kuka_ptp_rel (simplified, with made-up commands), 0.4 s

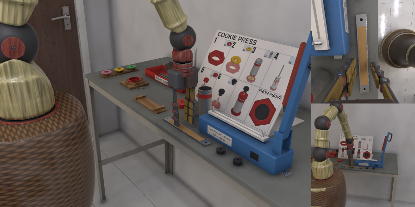R joints 8 14 40 99 0 26 78, 515 -64 863, 0 0 -100, -100 -7 0, 38. Torso joints 252. Base. Camera -62 -942 1385, 43 81 -40, 87 -49 -3

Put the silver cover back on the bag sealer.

PTP_REL {A1 -0.03, A2 1.69, A3 0.88, A4 -0.86, A5 0.03, A6 -1.76, A7 -0.01}
